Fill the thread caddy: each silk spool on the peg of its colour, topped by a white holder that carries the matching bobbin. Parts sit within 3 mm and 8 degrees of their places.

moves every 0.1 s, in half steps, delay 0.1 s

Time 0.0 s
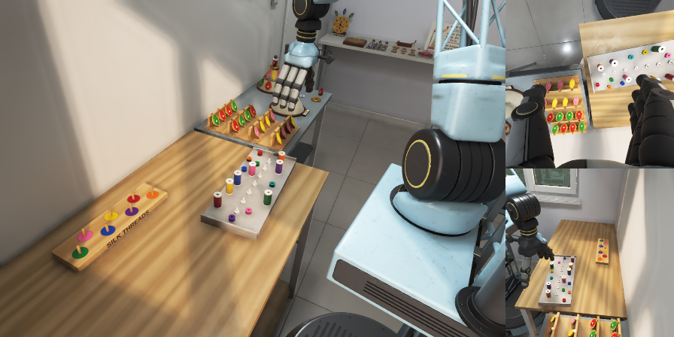C535 R545606510500600500442500419152t500408676i530590678m500590678r470590678e595470430

hold
Ri500503499r500503499
Ri500513494r500513494
Ri500520490r500520490
Ri500528483r500528483
Ri500522485r500522485
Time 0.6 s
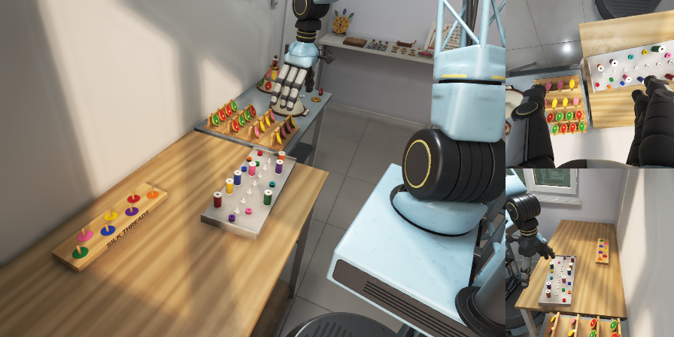C535 R545606510500600500442500418152t500408676i530610668m500590678r470610668e595470430

Ri500512491r500512491
Ri500506495r500506495
Ri500503497r500503497
hold
Rt500504500i500502498m500497500r500502498
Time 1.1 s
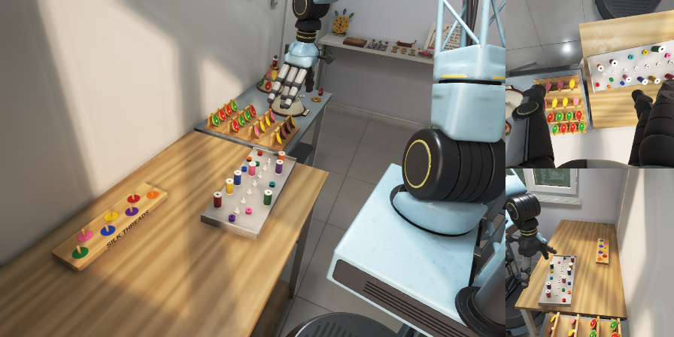C535 R545606510500600500442500418152t500407676i530622660m500590678r470622660e595470430

Rt500507500m500493500
Rt500510500m500490500
Rt500510500m500490500
Rt500510499m500490499
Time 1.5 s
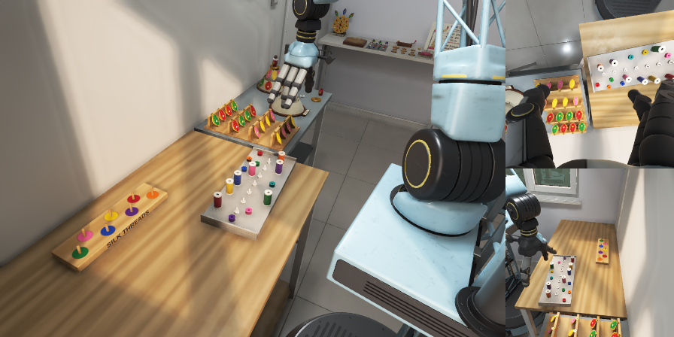C535 R545606510500600500442500418139t500417676i530622660m500579679r470622660e595470430

Rt500508499m500490499
Rt500507499m500489499
Rt500506500m500489500
Rt500507500m500489500
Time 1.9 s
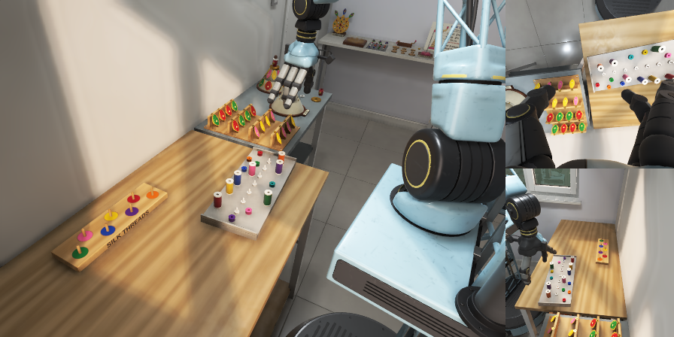C535 R545606510500600500442500418117t500426676i530622660m500566678r470622660e595470430

Rt500507500m500489500
Rt500508500m500489500
Rt500509500m500489500
Rt500509500m500488500
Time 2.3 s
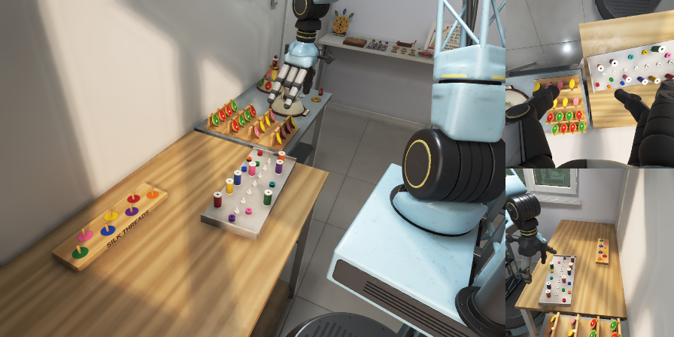C535 R545606510500600500442500418096t500434676i530622660m500553678r470622660e595470430

Rt500509500m500488500
Rt500509500m500488500
Rt500509500m500488500
Rt500509500m500488500
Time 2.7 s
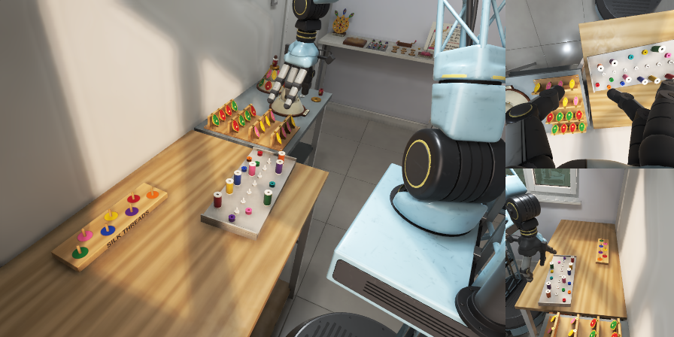C535 R545606510500600500442500418072t500444676i530622660m500539678r470622660e595470430

Rt500509500m500488500
Rt500511500m500496500
Rt500512500m500496500
Rt500512500m500498500
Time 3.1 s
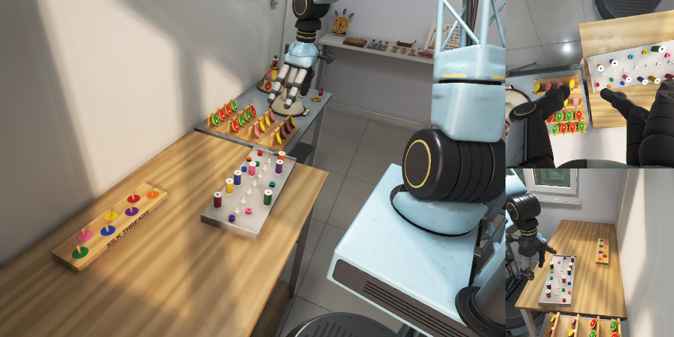C535 R545606510500600500442500418051t500455676i530622660m500530678r470622660e595470430

Rt500512500
Rt500512500
Rt500507498i500501499m500487497r500501499
Rt500501500i500503497m500499501r500503497
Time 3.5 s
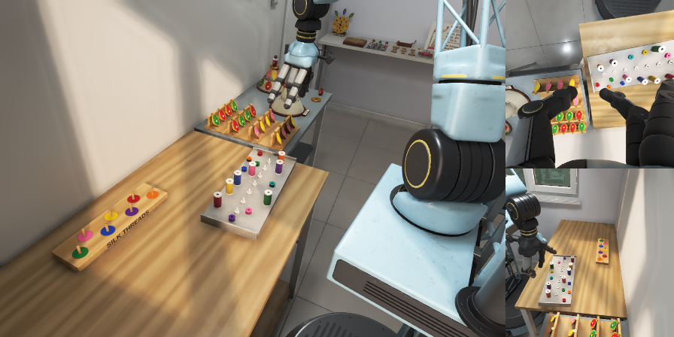C535 R545606510500600500442500418035t500468676i530622660m500526677r470622660e595470430

Rt500502500m500502501
R499500498i500505496r500505496
R499500496t500503500m500503500
R497500495i500503497r500503497
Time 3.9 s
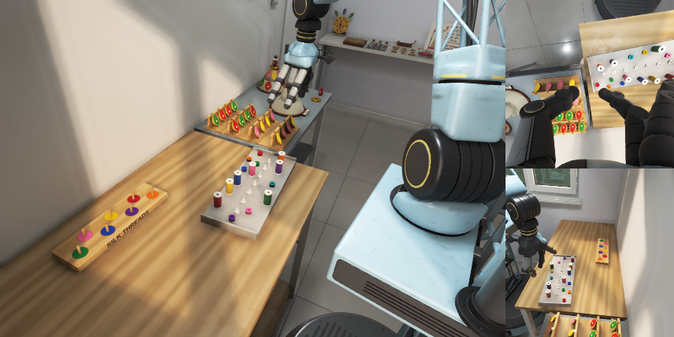C535 R545606510500600500442500418034t500470676i530624658m500527678r470624658e595470430

R497502495
R498504494500502500500
R498504492
R497506490
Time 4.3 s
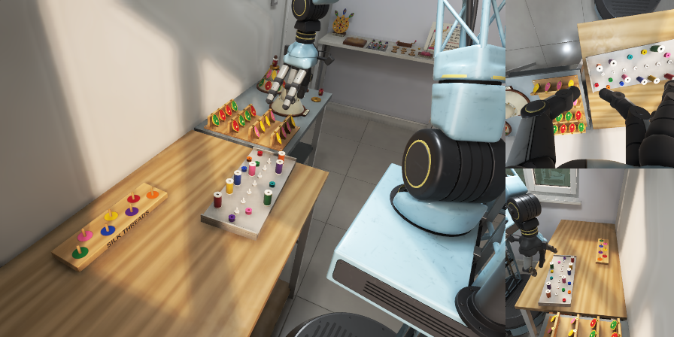C535 R545607509500600500441500419034t500470676i530625657m500527678r470625657e594469430

R495510491498502501500
R495512491
R495514489
R494516487500502500500
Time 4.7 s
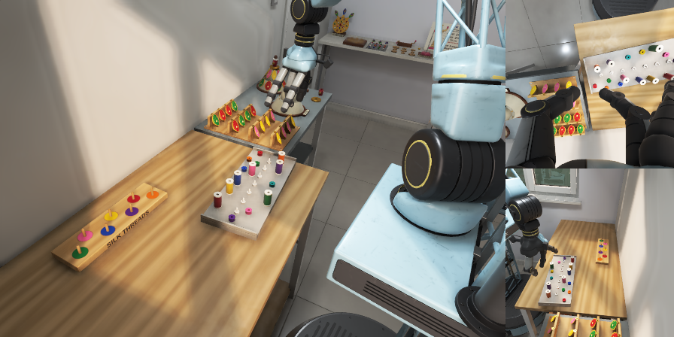C535 R544609506500600499441500420034t500471676i530625657m500527678r470625657e594470430

R495518489
R495522489500502500500
R495522489
R495524489501502502500
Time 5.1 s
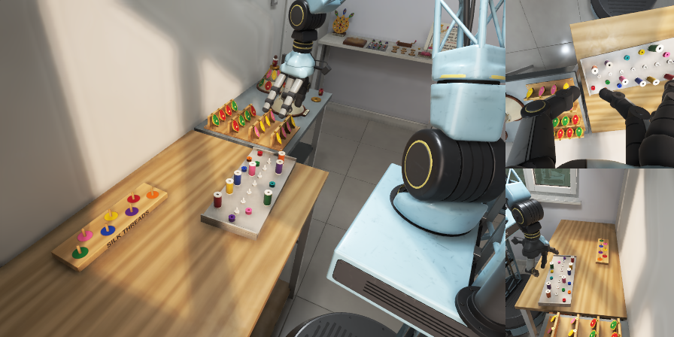C535 R542614504500600499440500420034t500471676i530625657m500527678r470625657e593470431

R495526489
R497526488498502501500
R495526489
R494526487500502500500
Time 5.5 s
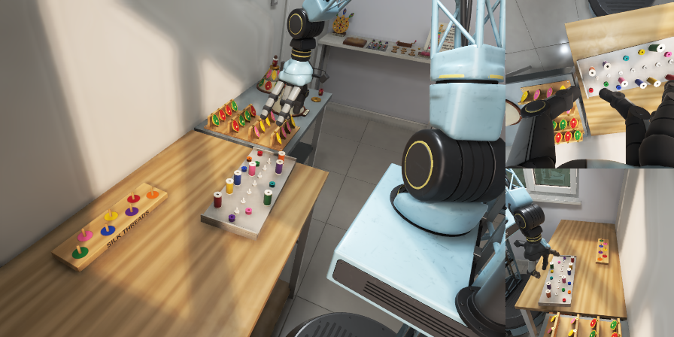C535 R541619502500600499439499421034t500471676i530625657m500527678r470625657e592472434

R494526487
R494526487500502500500
R495526489
R495526491501502502500
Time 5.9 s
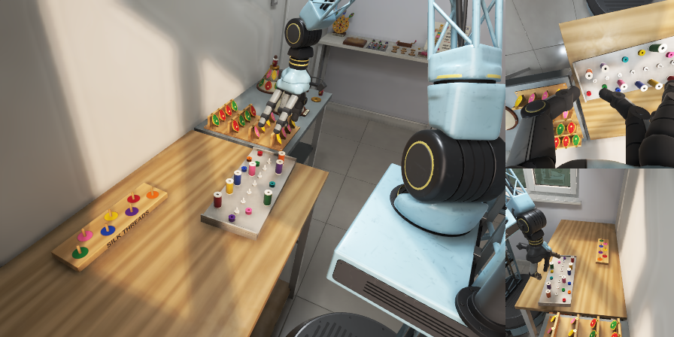C535 R540625499500600499437499422034t500471676i530625657m500527678r470625657e590473436

R495526489
R496528486498502501500
R494528487
R495526489500502500500
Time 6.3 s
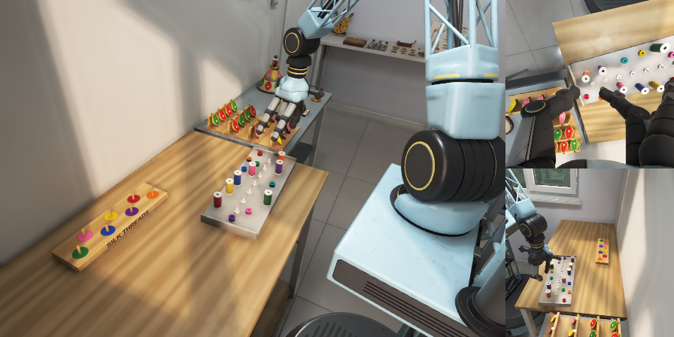C535 R539631497499600498436498423034t500471676i530625657m500527678r470625657e588475439

R495524489
R495526489500502500500
R495526489
R495526489501502502500
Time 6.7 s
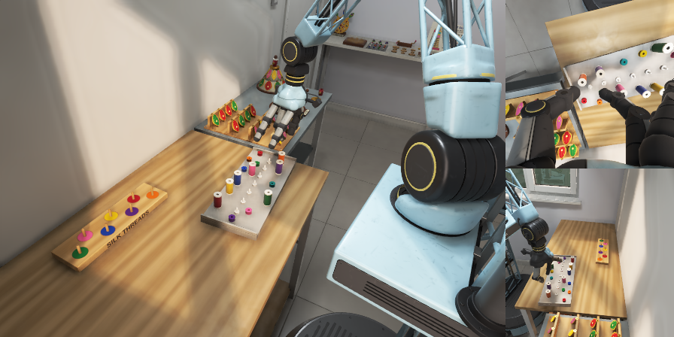C535 R538637494499600498435498424034t500471676i530625657m500527678r470625657e586477441

R496526486501502502500
R495526489
R495526489498502501500
R494526487
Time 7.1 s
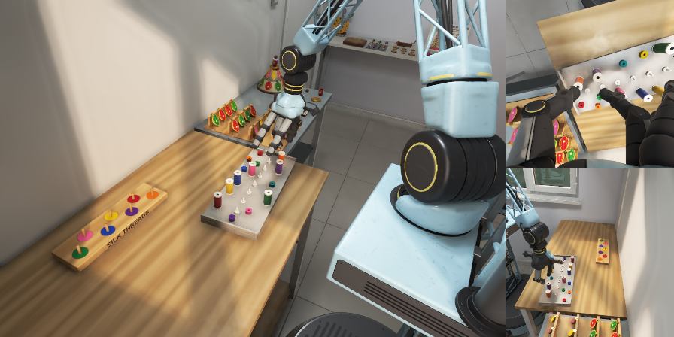C535 R537642492498600498434497425034t500471676i530625657m500527678r470625657e584479444

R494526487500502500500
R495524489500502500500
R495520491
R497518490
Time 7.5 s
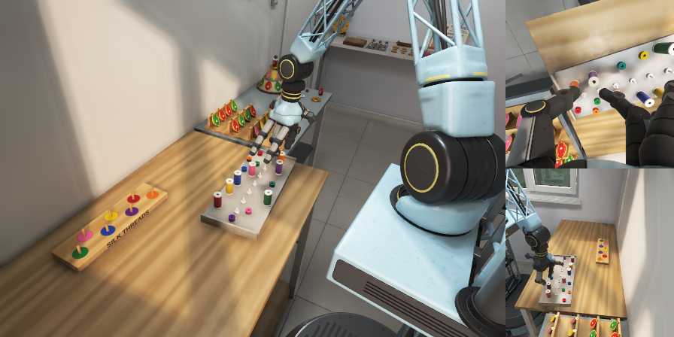C535 R536647489498600497433497426034t500471676i530625657m500527678r470625657e581481447

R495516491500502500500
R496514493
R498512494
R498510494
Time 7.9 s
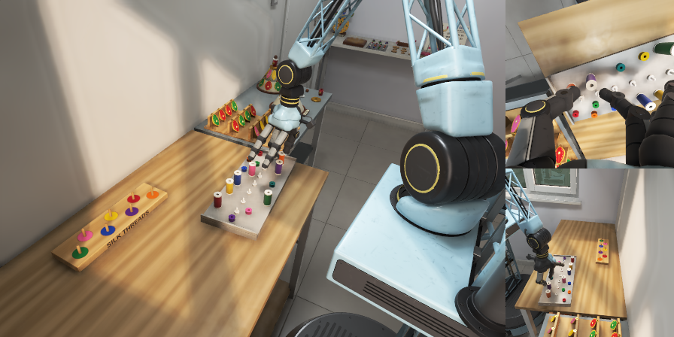C535 R535651488498600497433497426034t500471676i530625657m500527678r470625657e580482448

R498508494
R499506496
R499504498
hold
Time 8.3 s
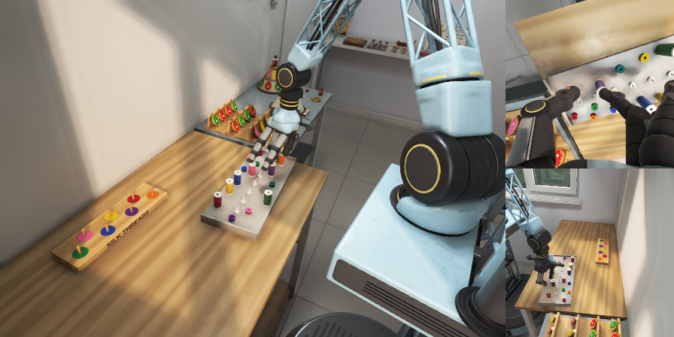C535 R535652487498600497433497426034t500471676i530625657m500527678r470625657e579483449

hold
hold
R495500497501498502500
R486500493501494502500
R476502488500488500500
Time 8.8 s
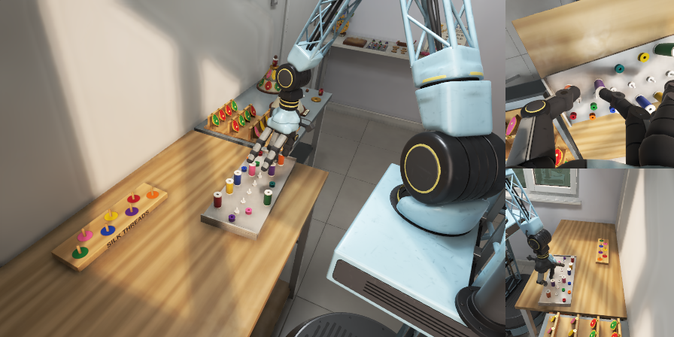C535 R534652486497600498434496425034t500471676i530625657m500527678r470625657e578483449

R469504484500484500500
R473504484500486500500
R483504490500490500500
R491502496
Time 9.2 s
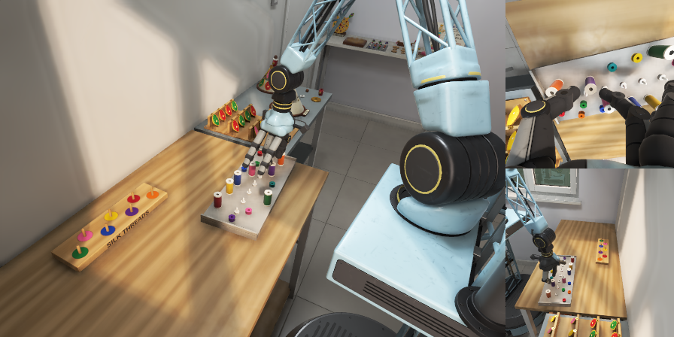C535 R528653484498600497442497419034t500471676i530625657m500527678r470625657e575484449

hold
R500500500
hold
R500502500
R500510500
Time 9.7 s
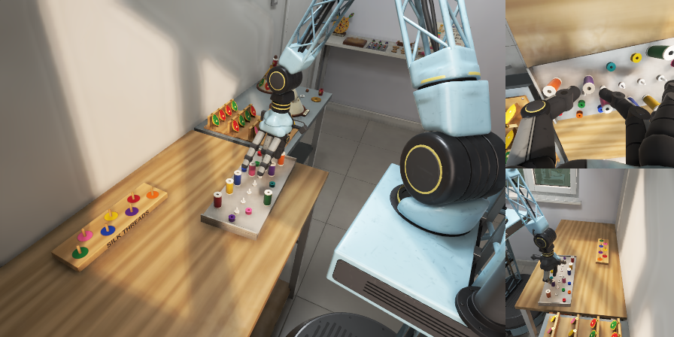C535 R528653484498600497442496418034t500471676i530625657m500527678r470625657e575484449

R500520500
R500526500
R500526500
R500518500
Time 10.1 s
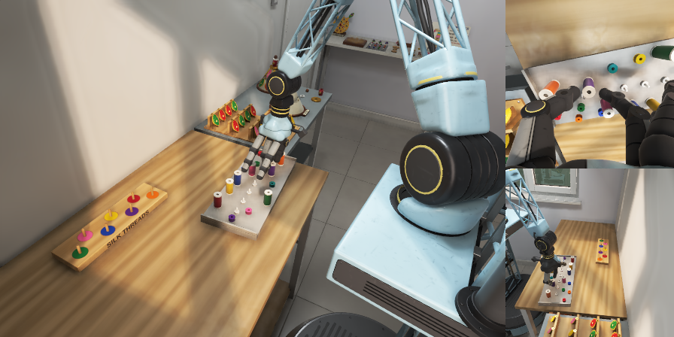C535 R528658484498600497442496418034t500471676i530625657m500527678r470625657e573487452

R500510500
R500504500
hold
hold
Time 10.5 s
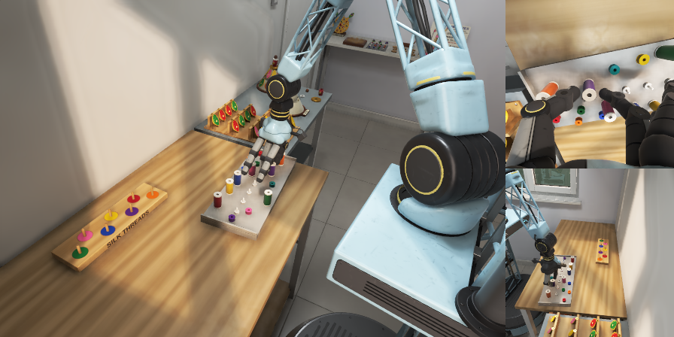C535 R528660484498600497442496418033t500471676i530625657m500527678r470625657e572488453

Rt500501500m500499500
Rt500505500m500495500
hold
Rt500505500m500495500
Rt500505500m500495500
Rt500501500i500499501m500498500r500499501
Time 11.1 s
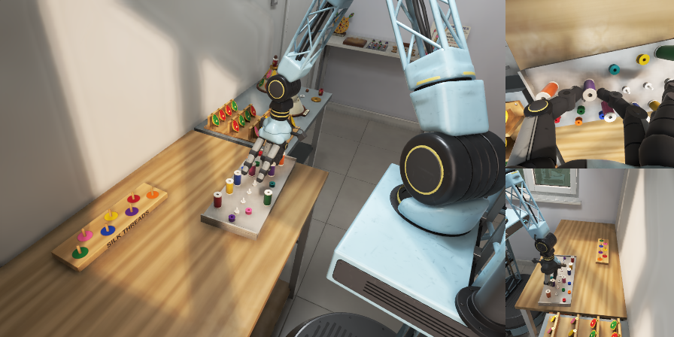C535 R528660484498600497442496418023t500476676i530625657m500522678r470625657e572488453

Rt500505498i500496504m500492497r500496504
Rt500508497i500493506m500486495r500493506
Rt500510496i500493506m500485494r500493506
R500488500t500510497i500492506m500485495r500492506
R499472498i500492506r500492506
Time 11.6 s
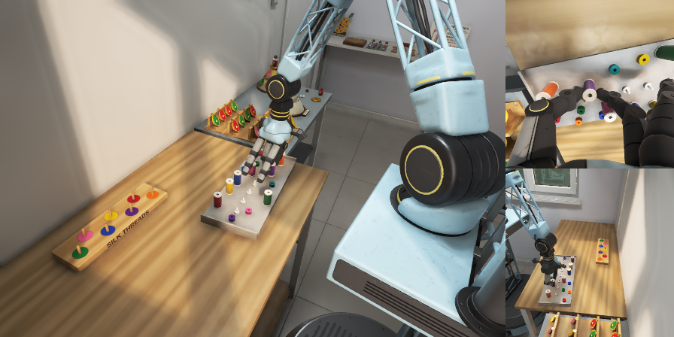C535 R528660484498600497442496418020t500477675i530618663m500520677r470618663e573488452

R490448492500502500500i500492506r500492506
R478434487500504500500i500492505r500492505
R454440475500510500500i500492505r500492505
R431458465498514501500i500493504r500493504
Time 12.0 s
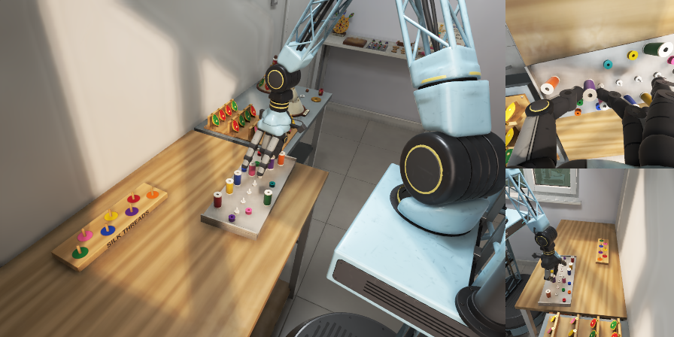C535 R525648482497600498440497420020t500477675i530608670m500520678r470608670e574481444

R411480455498518499500i500492504r500492504
R404494451499520498500
R401500448500520500500i500494503r500494503
R401500446500520500500i500494503r500494503
